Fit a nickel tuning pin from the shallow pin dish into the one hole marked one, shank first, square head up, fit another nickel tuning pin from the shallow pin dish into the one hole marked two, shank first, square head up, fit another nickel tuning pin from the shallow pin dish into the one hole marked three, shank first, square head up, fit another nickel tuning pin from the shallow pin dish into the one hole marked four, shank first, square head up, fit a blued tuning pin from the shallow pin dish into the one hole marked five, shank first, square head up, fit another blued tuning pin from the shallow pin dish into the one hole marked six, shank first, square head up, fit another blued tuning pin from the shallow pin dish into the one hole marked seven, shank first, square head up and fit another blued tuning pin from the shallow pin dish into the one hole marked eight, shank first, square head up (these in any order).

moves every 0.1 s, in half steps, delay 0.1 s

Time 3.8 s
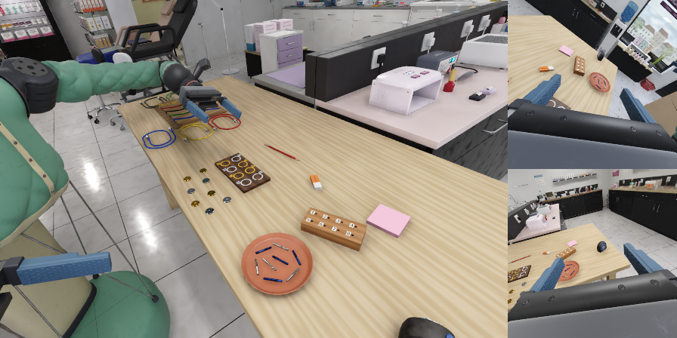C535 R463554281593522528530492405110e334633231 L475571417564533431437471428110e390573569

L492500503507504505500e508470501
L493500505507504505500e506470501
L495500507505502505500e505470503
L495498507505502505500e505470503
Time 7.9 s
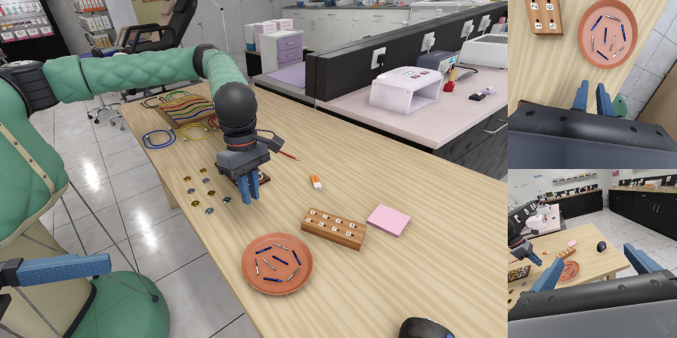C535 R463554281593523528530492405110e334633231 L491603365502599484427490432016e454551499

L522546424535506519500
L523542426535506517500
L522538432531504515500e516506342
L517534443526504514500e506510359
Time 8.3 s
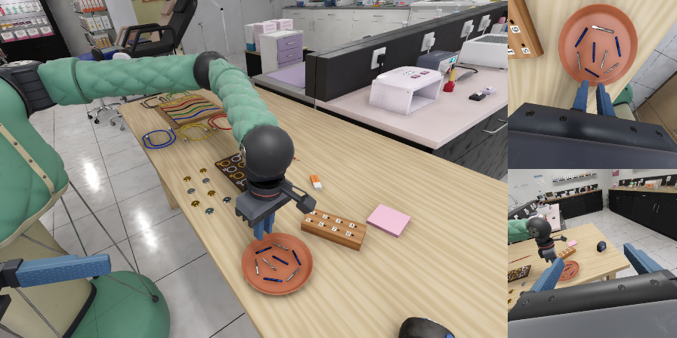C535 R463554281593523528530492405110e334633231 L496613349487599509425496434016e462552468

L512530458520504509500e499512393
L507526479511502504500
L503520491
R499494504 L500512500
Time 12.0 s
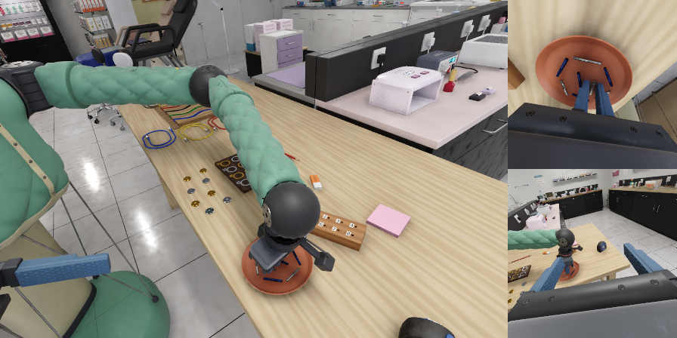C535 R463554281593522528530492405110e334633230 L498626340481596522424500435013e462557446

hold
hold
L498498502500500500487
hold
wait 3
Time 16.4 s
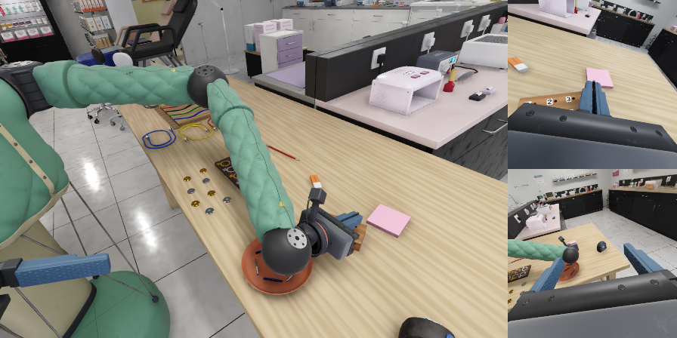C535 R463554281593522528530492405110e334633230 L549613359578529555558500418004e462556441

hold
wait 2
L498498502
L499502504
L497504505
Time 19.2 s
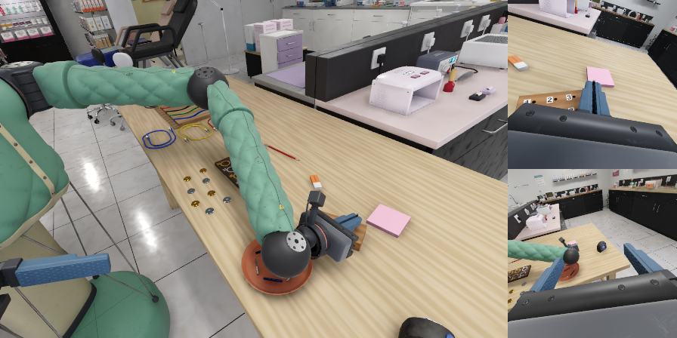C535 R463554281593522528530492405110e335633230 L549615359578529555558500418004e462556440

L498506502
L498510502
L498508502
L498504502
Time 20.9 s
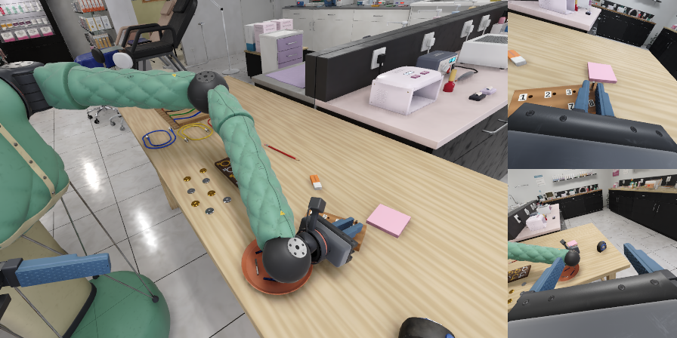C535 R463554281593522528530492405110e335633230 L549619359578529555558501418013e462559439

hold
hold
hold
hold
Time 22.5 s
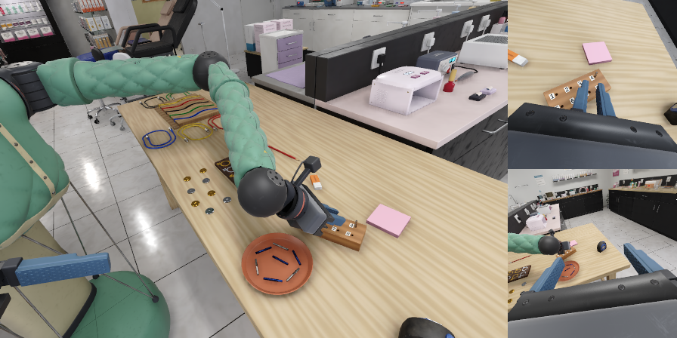C535 R463554281593522528530492405110e334633230 L537611357571567522528501404016e462551465

L446500494492542554500
L448496492496542555500
L448498492501540557500
L446498494507540556500
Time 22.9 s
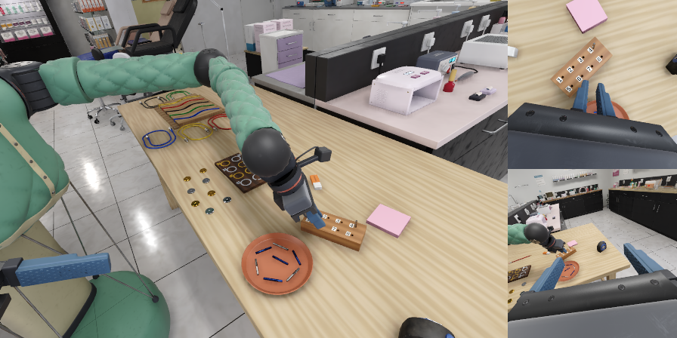C535 R463554281593522528530492405110e334633230 L526611355544590500498501400016e461551475

L446498494510540553500
L446502494512540553500
L446508494516540552500
L451518496519538546500
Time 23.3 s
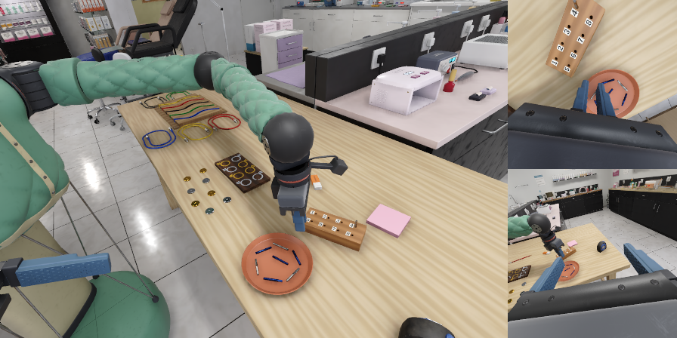C535 R463554281593522528530492405110e334633230 L515611354506600499469501405016e461553471

L459528496518532538500
L469536499514522526500
L480538501509514517500e501522453
L490532504505506507500
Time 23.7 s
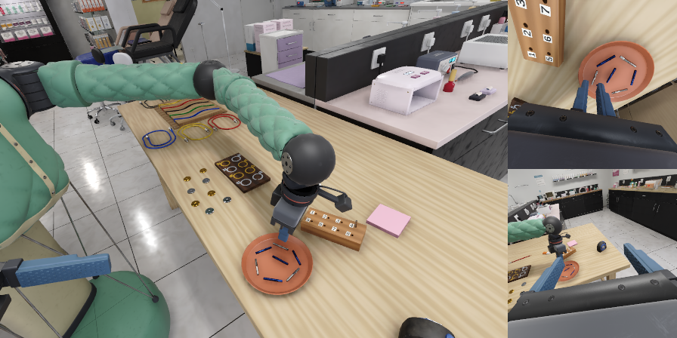C535 R463554281593522528530492405110e334633230 L507617352479597513448500415016e462557459

L496522503
hold
L498502502
hold
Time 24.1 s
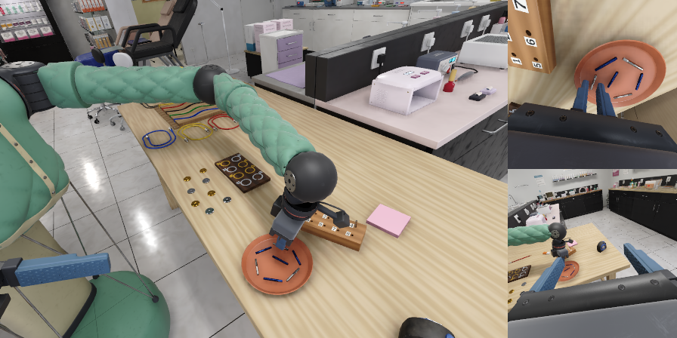C535 R463554281593522528530492405110e334633230 L506623352476596516446500416016e462559457

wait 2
L498498500
L500502498
L500506498
L500508500
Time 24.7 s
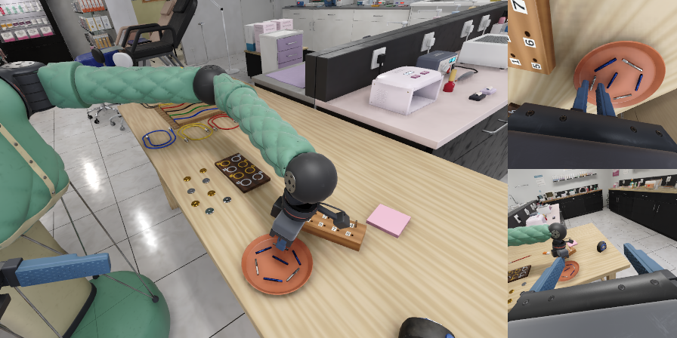C535 R463554281593522528530492405110e334633230 L506623352476596516446500416016e462560457

L498508502
L498508502
L498504502
L498502500
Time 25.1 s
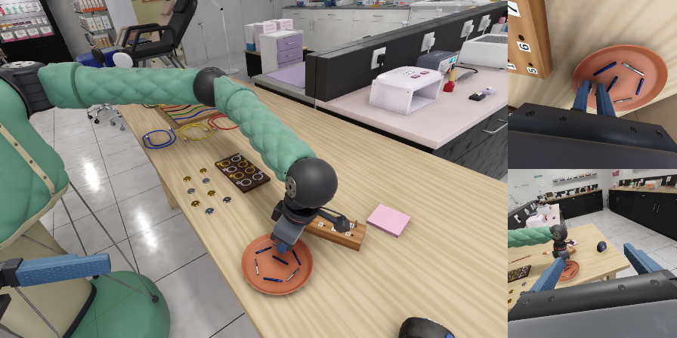C535 R463554281593522528530492405110e334633230 L506626352476596516446500416016e462561456

L498500500498500500484
hold
L499498504500500500500
hold
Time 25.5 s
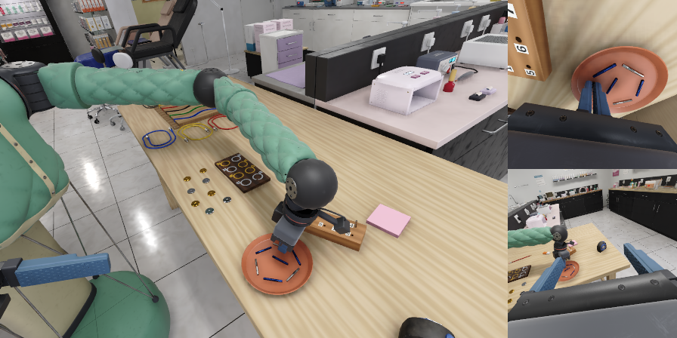C535 R463554281593522528530492405110e334633230 L506626352476596515446500416004e462561456

hold
hold
L498486502
L498472502
L502454502497496496500
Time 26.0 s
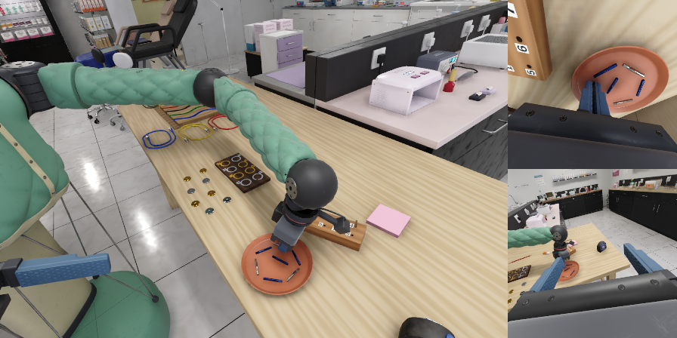C535 R463554281593522528530492405110e334633230 L506626352476596515446500416004e462561456

L507442505492490489500e502476512
L517436507486482478500e502470528
L526440510483474468500e500474540
L534456513482466460500e496484551
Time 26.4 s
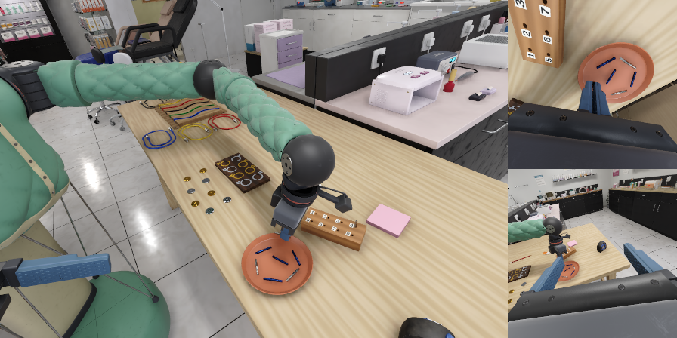C535 R463554281593522528530492405110e334633230 L508615352484598509452500412004e462555462

L539472514481462454500e496488549
L541488514484460450500
L541494514488460447500
L541494514491460445500
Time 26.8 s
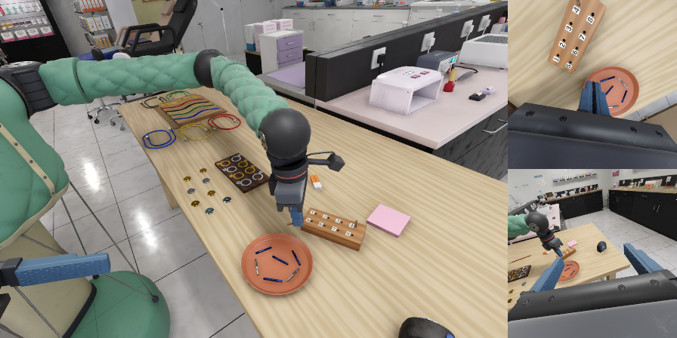C535 R463554281593522528530492405110e334633230 L516609355515599497477500403004e461551474

L539496514496462446500
L541498516500460445500
L543498516504460445500
L541496516510460446500
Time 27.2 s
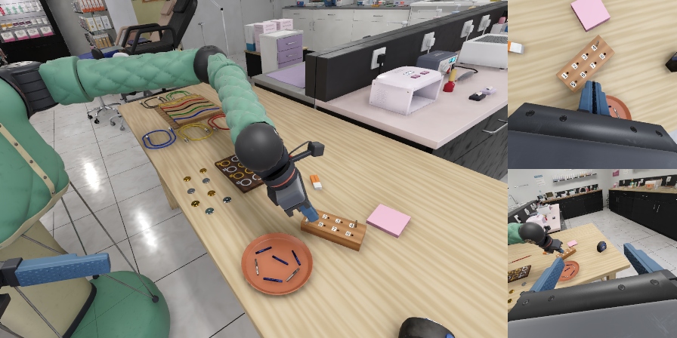C535 R463554281593522528530492405110e334633230 L525609357552585503506500400004e461549477

L541496516514458447500
L541496516516458449500
L539496514520460448500
L535498515523462454500
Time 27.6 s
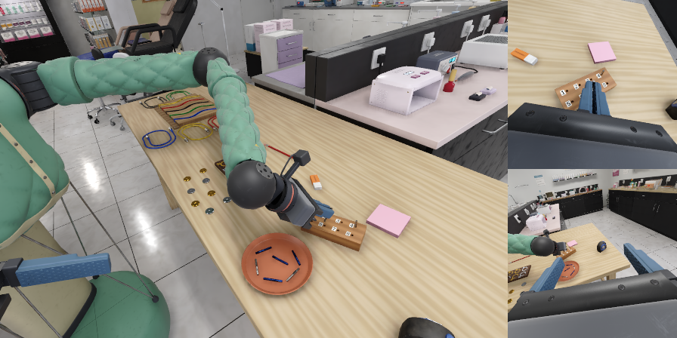C535 R463554281593522528530492405110e334633230 L535609360575560528535500406004e462550465

L528500514522468462500
L520506511516476473500
L511514508509486482500
L503516506505492491500
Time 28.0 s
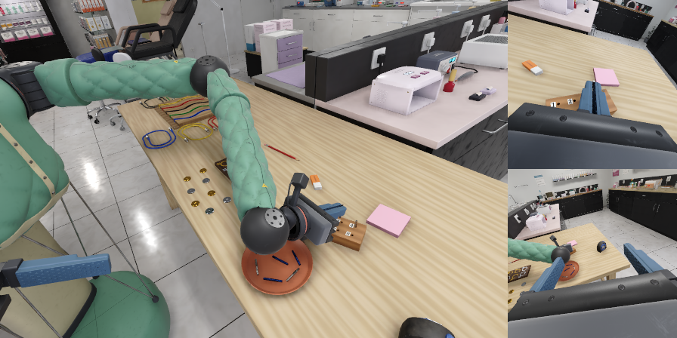C535 R463554281593522528530492405110e335633230 L541610363579532552555500417004e463552450

L501514504
hold
hold
hold
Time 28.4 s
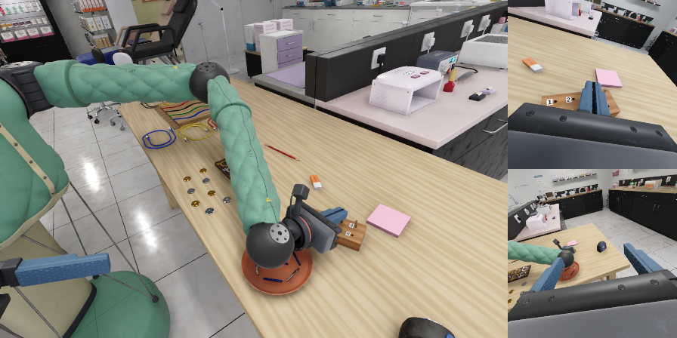C535 R463554281593522528530492405110e335633230 L542613363578528556558500419004e463555447

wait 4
L496498503
L496502503
L498504502
L498504502
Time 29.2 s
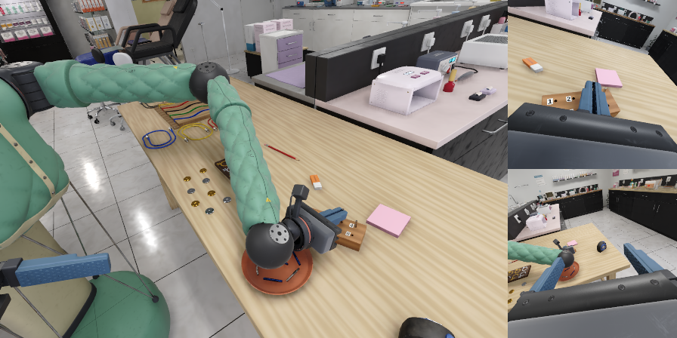C535 R463554281593522528530492405110e335633230 L542614363578528556558500419004e463555447

L498502502e499506482
L498502502
L498502502
L498504502
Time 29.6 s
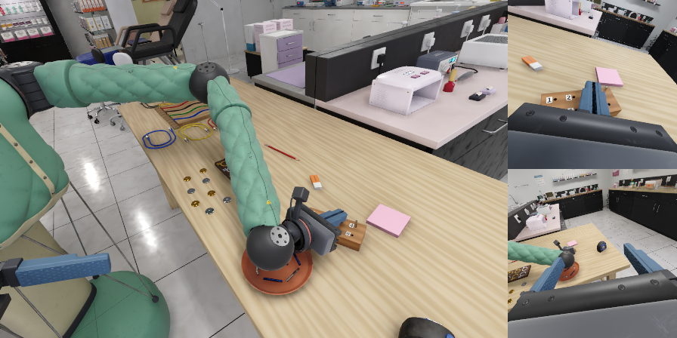C535 R463554281593522528530492405110e335633230 L542615363578528556558500419004e463555446

L498506502
L496508503
L496508503
L498506502
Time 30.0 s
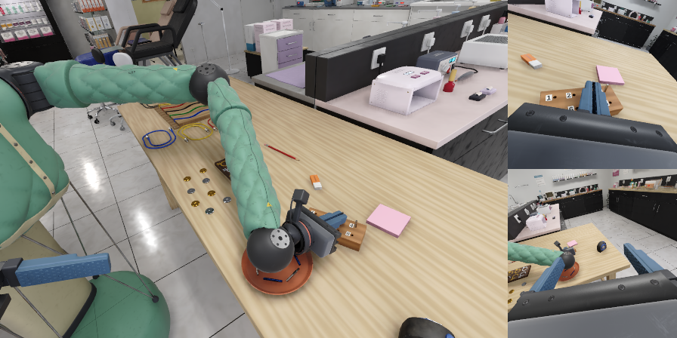C535 R463554281593522528530492405110e335633230 L542617363578528556558500419004e463556446

L498504502
L498504502
L498504502
hold
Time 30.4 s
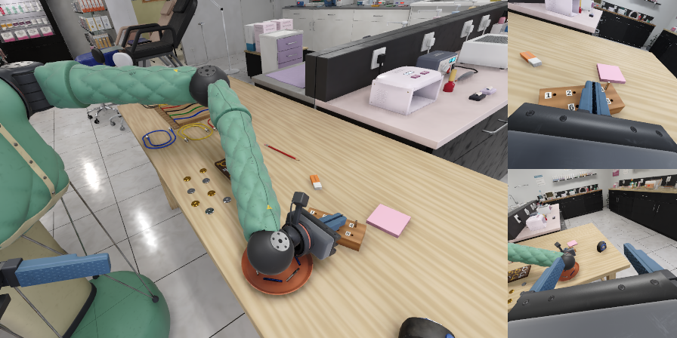C535 R463554281593522528530492405110e335633230 L542618363578528556558500419004e462557446

hold
hold
L498496502500500500510
L498496502500500500509
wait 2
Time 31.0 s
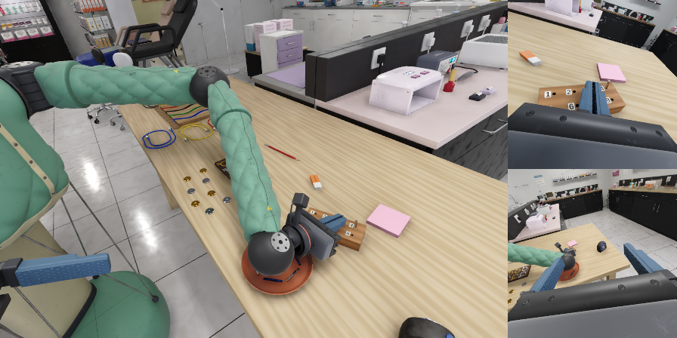C535 R463554281593522528530492405110e335633230 L542619363578528556558500419005e462557445

hold
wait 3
L498486502
L496476501500500502500
L494464499497500505500
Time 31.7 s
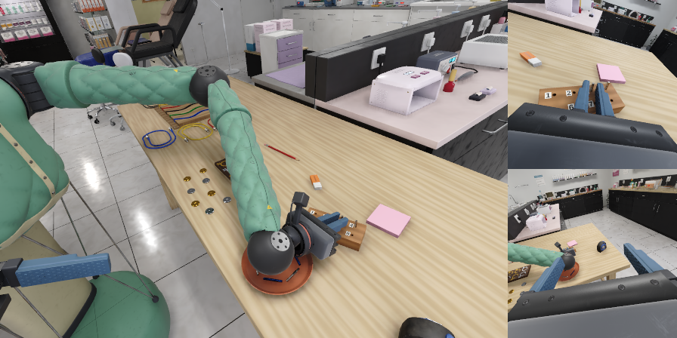C535 R463554281593522528530492405110e335633230 L542617363578528556558500419013e462557446

L489462494492498511500
L480468487483498523500
L470482478475496534500
L463492471468496541500
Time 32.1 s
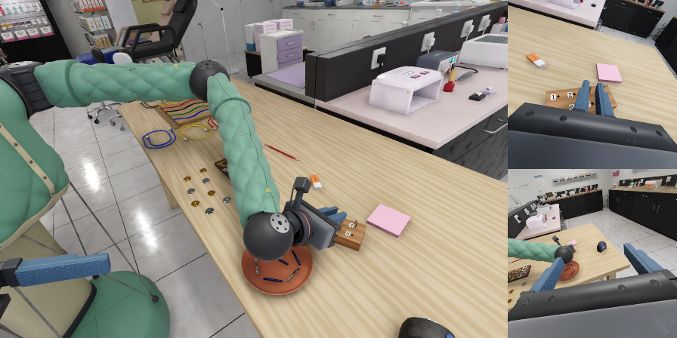C535 R463554281593522528530492405110e335633230 L539611360573542553559501419013e463554448

L459496468465496546500
L456498466463494548500e498526498
L456498466461494551500
L456498464461494549500
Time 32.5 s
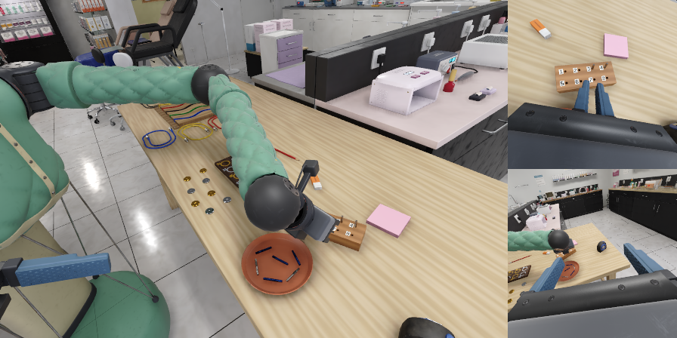C535 R463554281593522528530492405110e335633230 L531611353552575541562500421013e463558451

L454500465461496549500
L456498466461496549500
L456498466459494549500
L456502466459494547500
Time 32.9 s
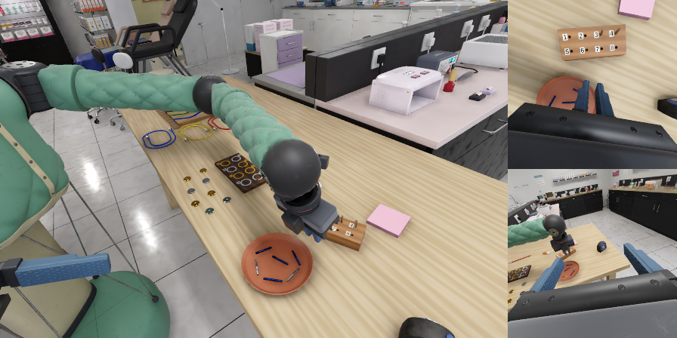C535 R463554281593522528530492405110e335633230 L522611345519597517564500423013e462566453

L456506466459494547500
L461518470462496542500
L465530473467496537500
L475538482476498526500
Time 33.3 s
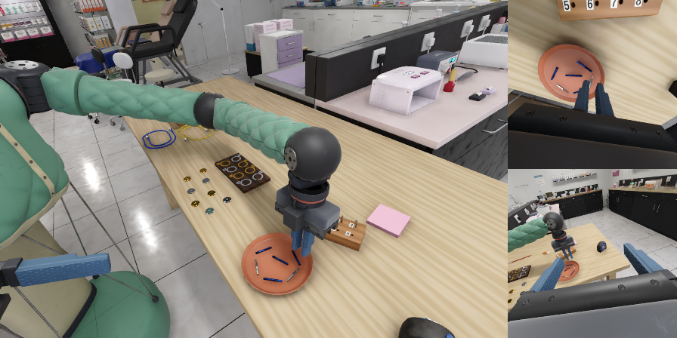C535 R463554281593522528530492405110e335633230 L513614338487599489567500426013e459578453

L482538489484498517500
L491532495
L496522501
L498508502
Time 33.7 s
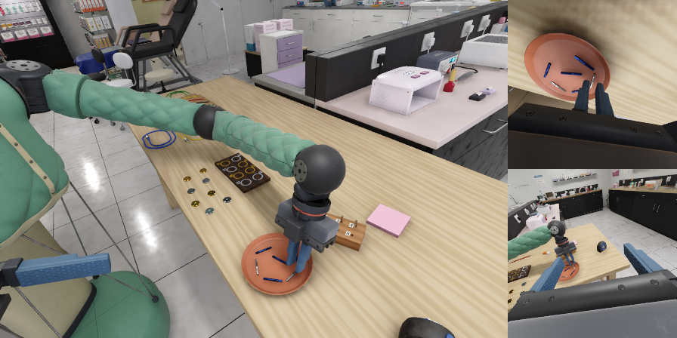C535 R463554281593522528530492405110e334633230 L511622335477595479568500427013e456588453

L498500502
hold
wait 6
L498500500498500500503
L498504500
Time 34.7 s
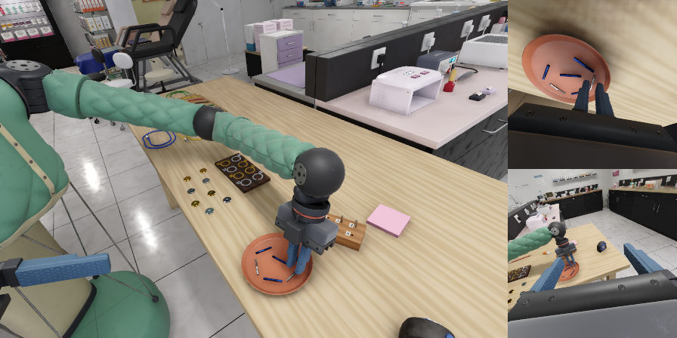C535 R463554281593522528530492405110e334633230 L511623335478595479568500427013e456589453

L498506500500502500500
L498506502
L498506502e500498488
L498508502
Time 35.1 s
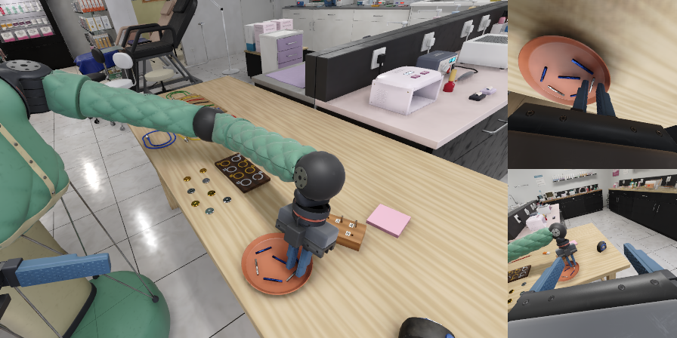C535 R463554281593522528530492405110e335633230 L511625335477595479567500426016e456590453

L498504502
L498502502
L498500502
L498498502500500500484
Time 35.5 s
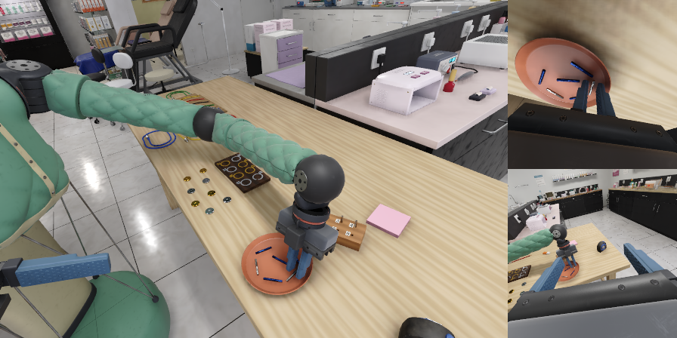C535 R463554281593522528530492405110e334633230 L511626335477595479567500426016e456590453

hold
hold
hold
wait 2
L498486502
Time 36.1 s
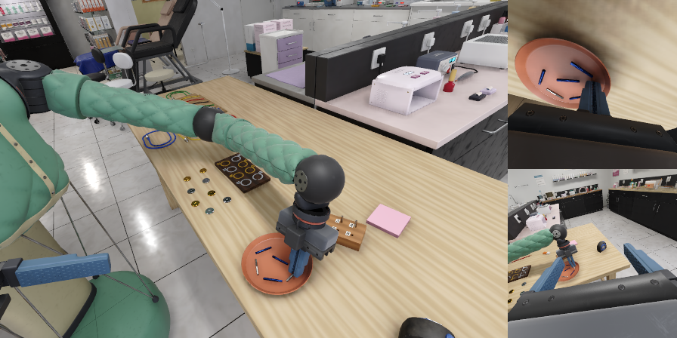C535 R463554281593522528530492405110e334633230 L511626335477595479567500426004e456590453

L498472502
L501452506503500495500
L504442512508502489500
L513436520519502479500
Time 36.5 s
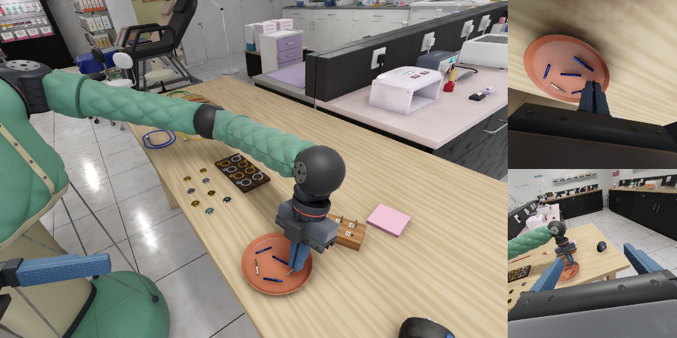C535 R463554281593522528530492405110e334633230 L511620336479596481567500426004e457588453

L521442531528504471500
L526454538535504462500
L529472544538504456500
L531486544539504453500e510442496
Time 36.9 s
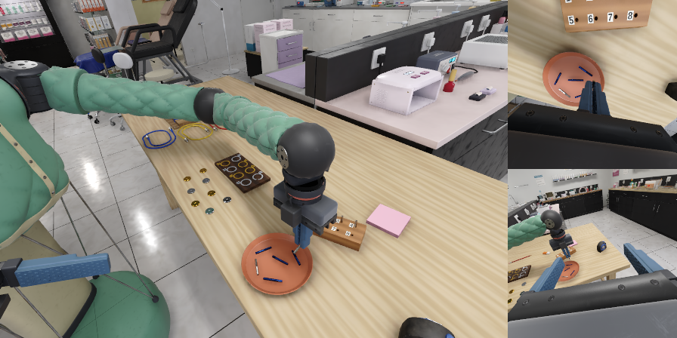C535 R463554281593522528530492405110e334633230 L516610342502600502565500424004e460575454

L531492544539506453500e509444493
L531494546539506451500
L531496546537506452500
L531496546537504452500
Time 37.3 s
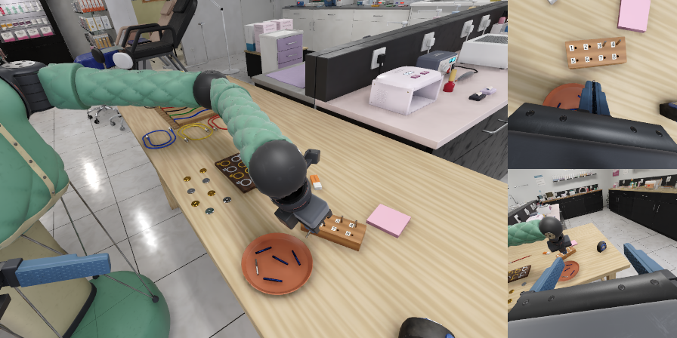C535 R463554281593522528530492405110e334633230 L523609351536589529562500422004e462563456

L531496546537504452500
L531496544539504449500
L531496544537504452500
L529496540534504456500
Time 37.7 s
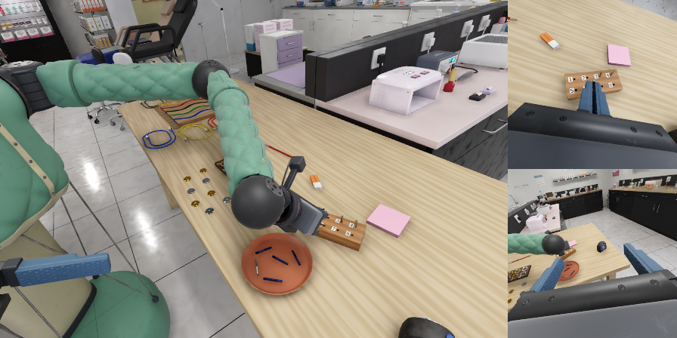C535 R463554281593522528530492405110e334633230 L530609361564560548560500420004e463556456

L522500535526504461500
L516508524520504471500
L508514515512502484500
L503516508507500493500
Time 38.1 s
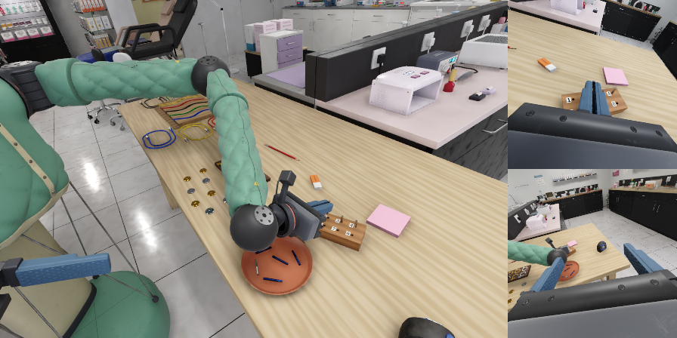C535 R463554281593522528530492405110e334633230 L535610367577534554558500418004e463553454

L499514504502500498500
L498506502
hold
hold
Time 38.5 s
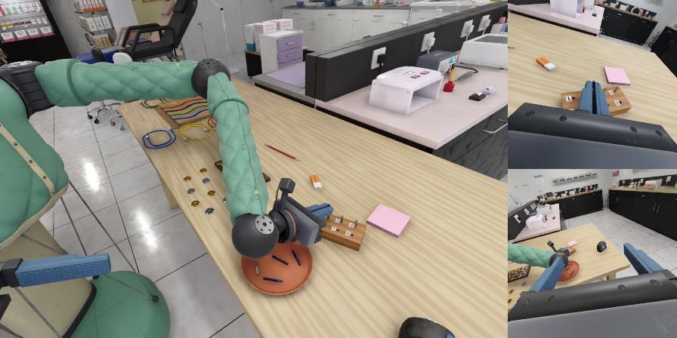C535 R463554281593522528530492405110e334633230 L535613367577531555558500418004e463554453

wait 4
L496498503
L496502503500500498500
L498504502
L498504502
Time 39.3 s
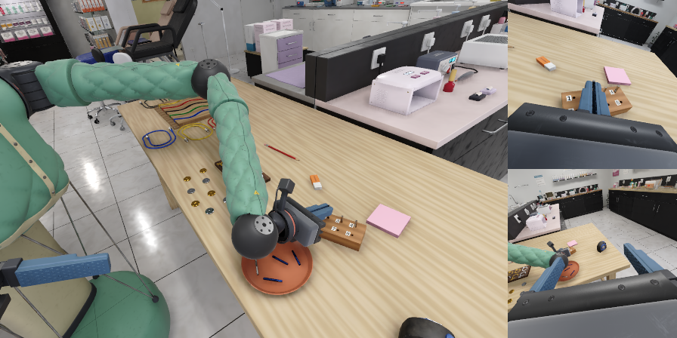C535 R463554281593522528530492405110e334633230 L535614367578531555558500418004e463554453

L498502502
L498502502
L498504502
L498506502
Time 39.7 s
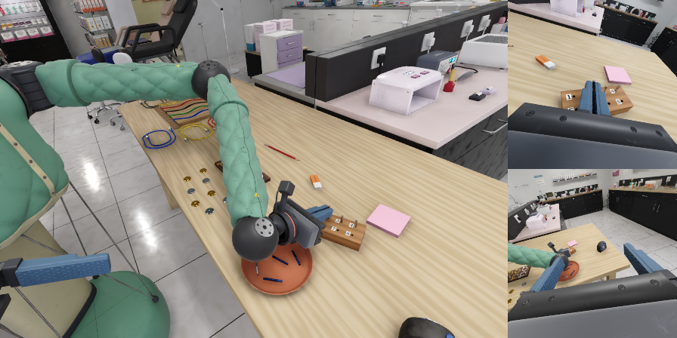C535 R463554281593522528530492405110e334633230 L535615367578531555558500418004e463555453

L498508502
L498508502
L496506503e500508484
L498504502
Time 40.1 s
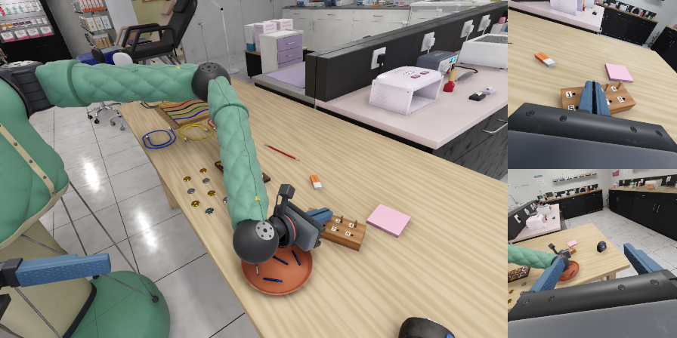C535 R463554281593522528530492405110e334633230 L535617367578531555558500418004e463557453

L498502502
L498504502
L498502502
hold
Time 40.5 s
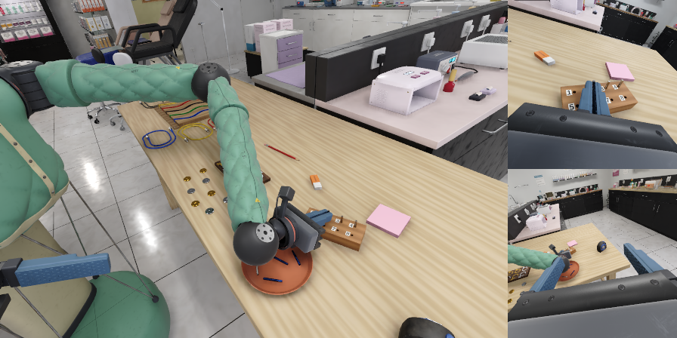C535 R463554281593522528530492405110e334633231 L535618367578531555558500418004e463557452

hold
hold
L498498502500500500510
L498496502500500500509
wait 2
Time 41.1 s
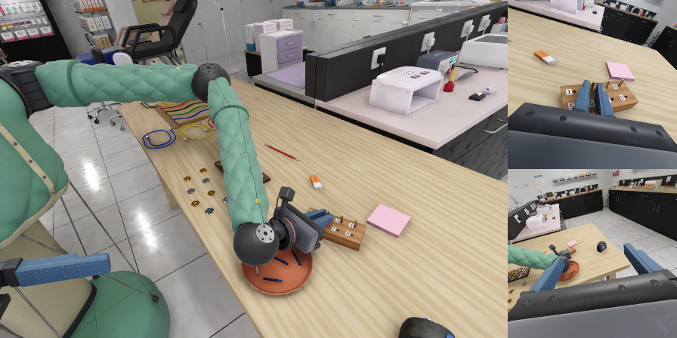C535 R463554281593522528530492405110e334633231 L535619367578531555558500418014e463557452

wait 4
L498488502
L496476501
L493464497497502505500
L489462494491506509503
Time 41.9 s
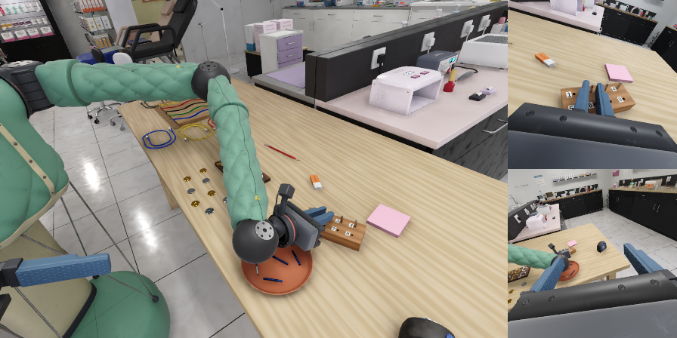C535 R463554281593522528530492405110e334633231 L535616367578531555558500418013e463556453

L481468485487514520500
L472482474482520529500
L464490467478524540500
L460498462477528546500
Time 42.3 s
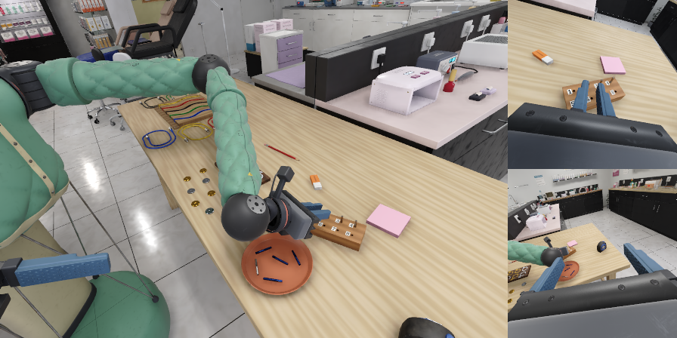C535 R463554281593522528530492405110e334633231 L530611363576549542548500413016e463552459

L457498460479530548500e498506527
L457498460481530549500
L457496460484528551500
L457498458486530553500
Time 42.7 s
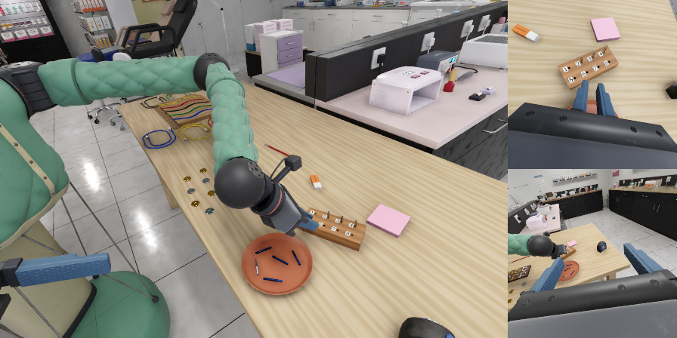C535 R463554281593522528530492405110e335633230 L522611354560578519529501404016e462553466

L457498458488530552500
L455498460490530554500
L455498460494528554500
L457498460498528553500
